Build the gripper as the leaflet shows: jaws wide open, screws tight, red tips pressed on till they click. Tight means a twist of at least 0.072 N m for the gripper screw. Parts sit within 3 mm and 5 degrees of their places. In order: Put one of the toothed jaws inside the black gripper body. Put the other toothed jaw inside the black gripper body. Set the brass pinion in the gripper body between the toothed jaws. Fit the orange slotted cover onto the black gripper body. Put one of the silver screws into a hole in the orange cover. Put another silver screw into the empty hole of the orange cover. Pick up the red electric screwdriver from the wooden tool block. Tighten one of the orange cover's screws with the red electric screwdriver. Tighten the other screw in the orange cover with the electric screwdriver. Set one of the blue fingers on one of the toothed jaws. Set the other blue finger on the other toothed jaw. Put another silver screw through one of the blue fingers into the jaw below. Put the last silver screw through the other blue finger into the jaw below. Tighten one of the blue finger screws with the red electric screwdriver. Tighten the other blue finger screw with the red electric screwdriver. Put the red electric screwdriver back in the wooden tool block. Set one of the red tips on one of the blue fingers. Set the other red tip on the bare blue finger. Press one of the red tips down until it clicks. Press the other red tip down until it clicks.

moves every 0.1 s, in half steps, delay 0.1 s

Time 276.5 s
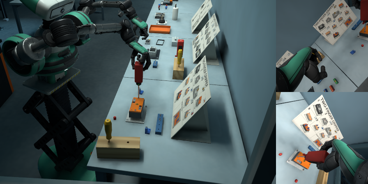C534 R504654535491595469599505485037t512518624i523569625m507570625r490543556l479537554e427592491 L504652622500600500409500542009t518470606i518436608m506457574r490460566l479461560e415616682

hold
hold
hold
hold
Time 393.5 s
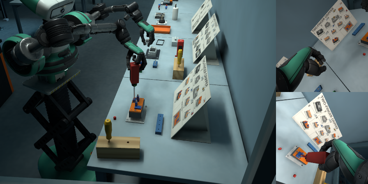C534 R498652531491594468599505487037t504518624i522568624m508573625r490543556l479537554e424590485 L513652607500600500409500542011t515465625i524437626m507442625r491459561l479461555e437624679

R498492498
R496490497
R496490497
hold
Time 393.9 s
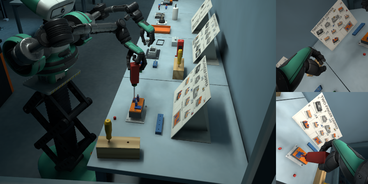C534 R498652530490594468599506487037t505518624i523568624m508573625r490543556l479537554e423589485 L513652607500600500409500542011t515465625i524437626m507442625r491459561l479461555e437624679

hold
R498490500498498502500
R498492502498492502500
R496492501498486502500
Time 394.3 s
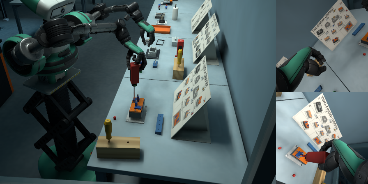C534 R498652530491594467599506489038t506518624i523569624m508573626r490543556l479537554e423589484 L513652607500600500409500542011t515465625i524437626m507442625r491459561l479461555e437624679

R496492501500482502500
R496492501500478502500
R496492501500478502500
R495494503500478502500
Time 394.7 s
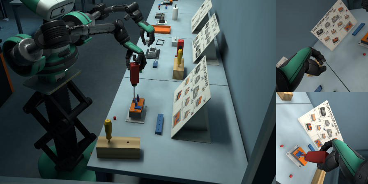C534 R497652530495594466600506504038t510518625i522569625m507572626r490543556l479537554e422590481 L513652606500600500409500542011t515465625i524437626m507442625r491459561l479461555e437624679

R497494504500478500500
R497494504500476500500
R496496501500476500500t501517497
R496496499500480500500t500517497
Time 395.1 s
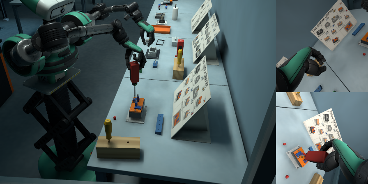C534 R497651531501594465598507520038t512518625i522570625m507571626r490543556l479537554e420591477 L513652607500600500409500542011t515465625i524437626m507442625r490459561l479461555e437624679

R498496500500484500500
R498496502
hold
hold
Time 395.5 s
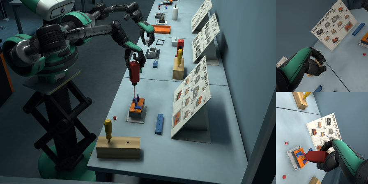C534 R497650530504594465595507529038t512518625i522570625m507571626r490543556l479537554e419592474 L513652606500600500409500542011t515465625i524437626m507442625r491459561l479461555e437624679

hold
R500482500
R500466500
R498448498
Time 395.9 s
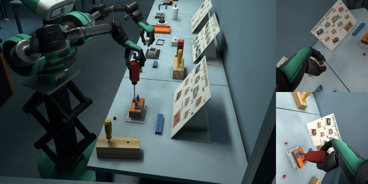C534 R497648531504594465595506529038t512518625i522570625m507571626r490543556l479537554e419591474 L513652606500600500409500542011t515465625i524437626m507442625r491459561l479461555e437624679

R497440490
R497432465500506500500
R495436437500512500500e465480475
R494440416500514500500e461484466
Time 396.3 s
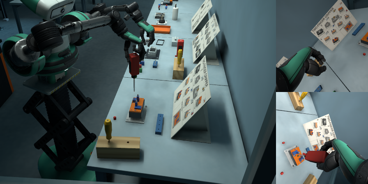C534 R497637526503594465596507527038t512518625i522570625m507571626r490543556l479537554e416588473 L513652607500600500409500542011t515465625i524437626m507442625r491459561l479461555e437624679

R494444406500516500500e459490464
R494458400500516500500e461498462
R493474396500516502500
R494488392500516502500
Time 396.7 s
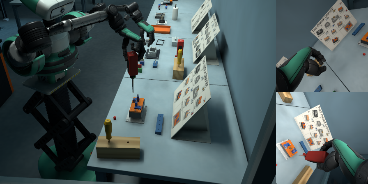C534 R495627507500594465599506516038t511518625i522570625m507571626r490543556l479537554e408586466 L513652606500600500409500542011t515465625i524437626m507442625r491459561l479461555e437624679

R494494390500516500500
R494498390498516500500
R494498390498516500500
R493510394500516500500e468514471
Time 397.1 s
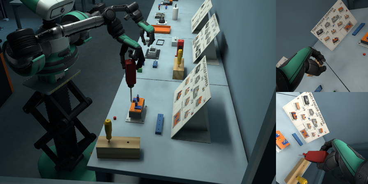C534 R494627484495594466600507505038t511518625i522570625m507571626r490543556l479537554e401590457 L513652606500600500409500542011t515465625i524437626m507442625r491459561l479461555e437624679

R494524402500516500500
R495544412500516500500
R496564419498516500500
R497576423500516500500
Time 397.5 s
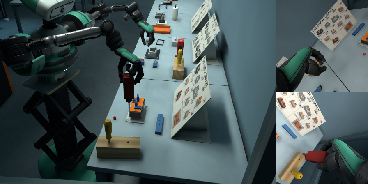C534 R493634464491594467600507493038t511518625i522570625m507571626r490543556l479537554e395594451 L513652606500600500409500542011t515465625i524437626m507442625r491459561l479461555e436624679

R496576429500516500500
R497566449500512500500
R498554473498506500500
R497530492
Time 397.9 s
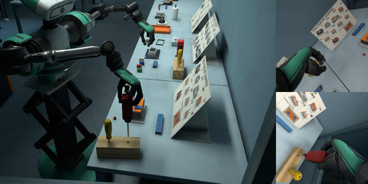C534 R492649451488594468598507484038t511518625i522570625m507571626r490543556l479537554e393601447 L513652606500600500409500542011t515465625i524437626m507442625r491459561l479461555e437624679

R498508500
hold
hold
hold
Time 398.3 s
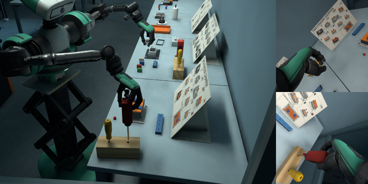C534 R492652451488594467598507484038t511518625i522570625m507571626r490543556l479537554e393602446 L513652606500600500409500542011t515465625i524437626m507442625r491459561l479461555e437624679

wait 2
R500504500
R502512500500500502500
R500516500
R500512500
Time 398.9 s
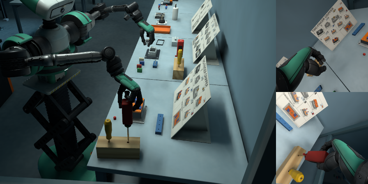C534 R492654451487594467598508484038t511518625i522570625m507571626r490543556l479537554e393603446 L513652606500600500409500542011t515465625i524437626m507442625r491459561l479461555e437624679

R500508500
R500504502
hold
hold
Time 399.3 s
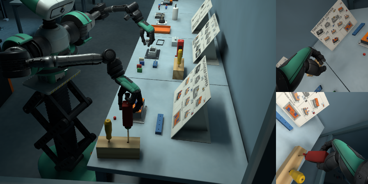C534 R492656451487594467598508484038t511518625i522570625m507571626r490543556l479537554e393603446 L513652606500600500409500542011t515465625i524437626m507442625r491459561l479461555e437624679

hold
R498504500
R498512500
R500524500
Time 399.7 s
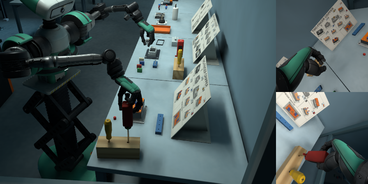C534 R492656451487594467598508484038t511518625i522570625m507571626r490543556l479537554e393604446 L513652606500600500409500542011t515465625i524437626m507442625r491459561l479461555e437624679

R500532502e506504501
R500542502
R500544502
R500540500
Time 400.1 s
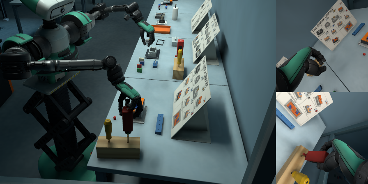C534 R492664451487594467598508484038t511518625i522570625m507571626r490543556l479537554e394605445 L513652606500600500409500542011t515465625i524437626m507442625r491459561l479461555e437624679

R498530500
R500518500
R500510500
R500504502
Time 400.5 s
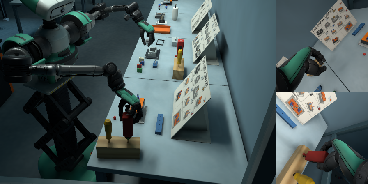C534 R492670451487594467598508484038t511518625i522570625m507571626r490543556l479537554e395608445 L513652606500600500409500542011t515465625i524437626m507442625r491459561l479461555e437624679

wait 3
Rt500509499i500497499m500495498
Rt501500500i500499500m500499500
Rt500499500i500501500m500501500
Rt500498500i500502500m500502500
R498500500t500499500i500503500m500502500
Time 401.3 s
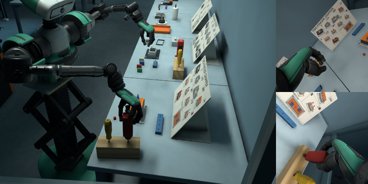C534 R492670451487594467598508484041t511516625i522571625m507573626r490543556l479537554e395608445 L513652606500600500409500542011t515465625i524437626m507442625r491459561l479461555e437624679

Rt500498500i500503500m500503500
Rt501494499i500509500m500509499r500498503l500500501
R500500500t502490499i501514500m499513499r500497504l500501503
Rt503492500i501511501r500498506l500500503
Rt503496500i501507501l501500502
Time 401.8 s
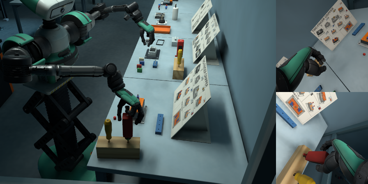C534 R492671451487594467598508484060t513509624i523583625m507584625r490541559l478538556e395608445 L513652606500600500409500542011t515465625i524437626m507442625r491459561l479461555e437624679

Rm500501500l501500502
Rr500500502l501501501
Rr500500502
Rr500500502l500501501
Rr500500502
Rr500500502
hold
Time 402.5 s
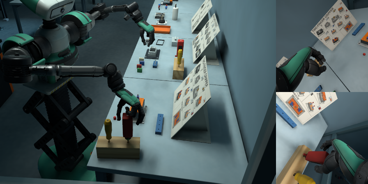C534 R492671451487594467598508484065t515506624i523587626m506587625r490540565l479539559e395608445 L513652606500600500409500542011t515465625i524437626m507442625r491459561l479461555e437624679

Lt500502500i500497500
Lt499511502i498487502m499506494
Lt500527502i499472501m498516475r500500502
Lt501536500i493464498m499515459r500501503l500500502
Lt501535497i494474497m500507459r500502503
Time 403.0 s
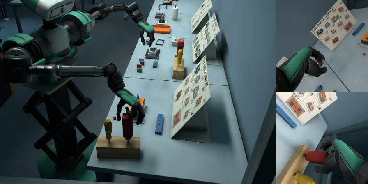C534 R492671451487594467598508484065t515506624i523587626m506587625r490540566l479539559e395608445 L513652606500600500409500542024t514476626i523424628m506450617r491459561l479462555e437624679

Li494484496m501500476r500501503l499499504
Lt500512497m501499491
Lm501499496
Li499498499r499499501
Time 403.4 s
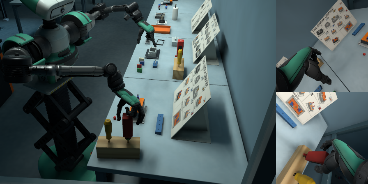C534 R492671451487594467598508484065t515506624i523587626m506587625r490540566l479539559e395608445 L513652606500600500409500542068t515510624i516396624m506458577r491460565l479461559e437624679

Lt500501500m500499498
hold
hold
hold
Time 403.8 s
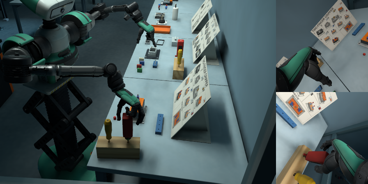C534 R492671451487594467598508484065t515506624i523587626m506587625r490540566l479539559e395608445 L513652606500600500409500542071t515512623i515397625m506456574r490460566l478461559e437624679

R500484500 L494516483502502500500t500495502i500506501
R500466500 L489536466502504500500t500489502i500511501
R500448500 L482556447500508500500t500489501i500511500
R500440500 L479566436500510500500t500488500
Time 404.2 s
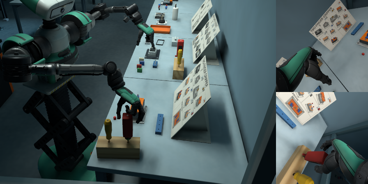C534 R492668451487594467598508484065t515506624i523587626m506587625r490540566l479539559e394607445 L512655603500600500410500544062t515507624i515404627m506456574r490460566l478461559e438624678

R496428497502504498500 L476572428500510500500t500491499i500507499
R486428496507506497500 L476572428500510500500t500489500i500511500
R454450485511510496500 L476572428498510500500t500488500i500512500
R417478476513512494500e413506471 L474572429498510500500t500488500i500512500
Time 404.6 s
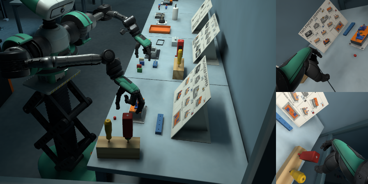C534 R491654451488594469598507482065t515506624i523587626m506587625r490540566l479539559e392603445 L508669590500600501413499550043t515494624i515415625m506456574r490460566l478461559e445626676

R396494467515514492500 L472572427500510500500t500490500i500510500
R390498466517514492500 L472572427500510498500t500491500i500505500
R390502468517514492500 L476572428500508498500t500501500i500503500
R391502468517514494500 L478572430498508500500t501491498i501512497m500500498r500500498l501500499
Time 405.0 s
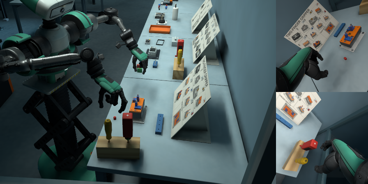C534 R473651445491598480596503473065t515506624i523587626m506587625r490540566l479539559e372607439 L503684575500600501417499556024t515481624i515428626m506456574r490460566l478461559e455631669

R391500468515514494500 L478572430498510500500t500498500i500502500m500500501r501500500l501500500
R391500468515514494500 L477572434500510500500t500492499i500507499m500500499e546538448
R391500470515514492500 L483562453t501485497i502512497m500500498r500500498l500500498
R397500471515512492500 L492550475500502498500t500501500i500497500m500500501r500500501l500500501
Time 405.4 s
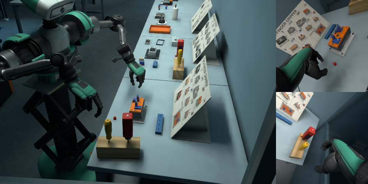C534 R451651439495599491593501464065t515506624i523587626m506587625r490540566l479539559e348621439 L498700561499600501421499561016t515476624i516433625m506457574r491460566l479461559e466639659

R418500478511510494500 L497530492i499492501
R445500486508506497500 Lt499509502m500500502
R473500492e480526511 Li499496501
hold
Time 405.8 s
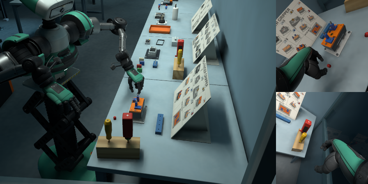C534 R434651435501600499591499458065t515506624i523587626m506587625r490540566l479539559e333633444 L497706557500600501422500562017t515476624i515431625m506457574r491460566l479461560e468642656

hold
hold
hold
R500500502 L498514498498502500500
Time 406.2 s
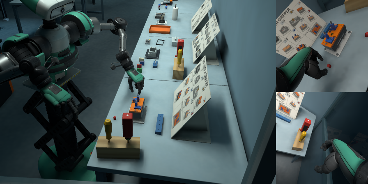C534 R433651435500600500591500458065t515506624i523587626m506587625r490540566l479539559e332635445 L497706557500600501422500562019t515477624i515430625m506457574r491460567l479461560e468642656

L497528495
L496540497
L498540498
L500538500
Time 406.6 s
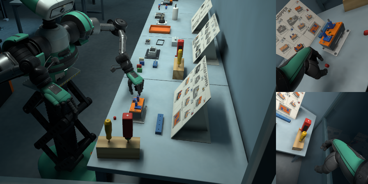C534 R433652435500600500591500458065t515506624i523587626m506587625r490540566l479539559e332635445 L496711557500600500422500563019t515477624i515430625m506457574r491460567l479461560e468644655

L500530500
L500520500
L500512500
hold
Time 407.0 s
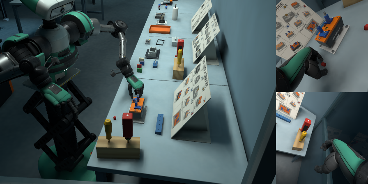C534 R433652435500600500591500458065t515506624i523587626m506587625r490540566l479539559e332635445 L496717557500600500422500563019t515477624i515430625m506457574r491460567l479461560e468647654

L500506500500500502500
hold
hold
L500506502t501499500
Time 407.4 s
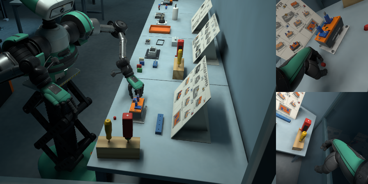C534 R433652435500600500591500458065t515506624i523587626m506587625r490540566l479539559e332635445 L496717556500600500422500563019t514477624i515430625m506457574r491460567l479461560e468647654

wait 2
L500500502t501495500i500505500
L498494502500498498500
hold
Lt500496500i500505500
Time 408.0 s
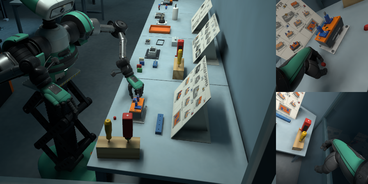C534 R433652435500600500591500458065t515506624i523587626m506587625r490540566l479539559e332635445 L496717557500600500422500563014t515474624i515433626m506457574r491460567l479461560e468647655

L500498500i500505500
Lt499496500i500505500
Lt500496500i501506500
Lt500496500i501505500
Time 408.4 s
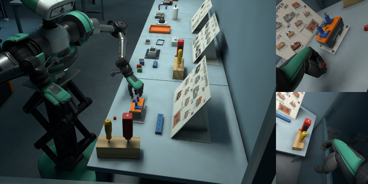C534 R433652435500600500591500458065t515506624i523587626m506587625r490540566l479539559e332635445 L496717557500600500422501562007t515470624i515438626m506457574r491460567l479461560e468646655

Lt500496500i501506500
Lt500498499i500503499r500500499
Lt501494498i501507497m500500498r500500498l500500498
Lt501492497i501509496m500500497r500500497
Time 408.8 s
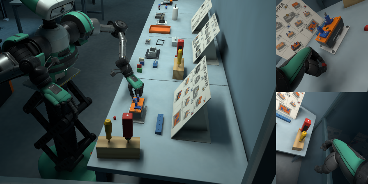C534 R433652435500600500591500458065t515506624i523587626m506587625r490540566l479539559e332635445 L496717557500600500422501562004t515468625i516442626m506457574r491460566l479461560e468646655

Li501508497m500500497r500500497l501500497
Lt501491498m500500497r499500497
Lm500500497r499500497l501500497
Lm500500497r500500497
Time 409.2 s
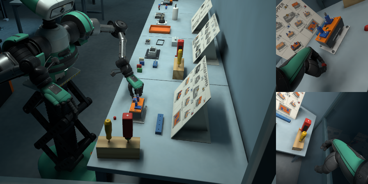C534 R433652435500600500591500458065t515506624i523587626m506587625r490540566l479539559e332635445 L496717557500600500422501562002t515467624i516443625m506456571r490460563l479461557e468646655

Lm500500497l501501499
hold
Ll501501499
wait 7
L500484500
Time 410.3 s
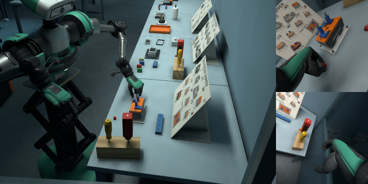C534 R433652435500600500591500458065t515506624i523587626m506587625r490540566l479539559e332635445 L496717557500600500422501562002t515467624i516443625m507456567r491460560l480462554e468646655

L500466500
L499444494
L500428488e511474496
L501412478
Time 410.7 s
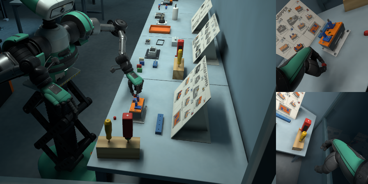C534 R433652435500600500591500458065t515506624i523587626m506587625r490540566l479539559e332635445 L496709556500600499422501562002t515466624i516443625m507456567r491460560l480462554e468645655

L502402470
L501398464
L500402460
L502422448
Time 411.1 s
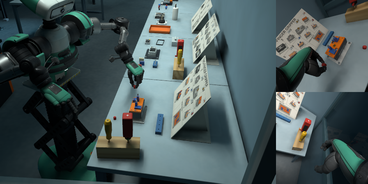C534 R433652435500600500591500458065t515506624i523587626m506587625r490540566l479539559e332635445 L497689550501600499422501562002t515466624i516443625m507456567r491460560l480462554e472640652

L504446432
L505472412500502500500e543498411
L507490398e541500401
L506506392
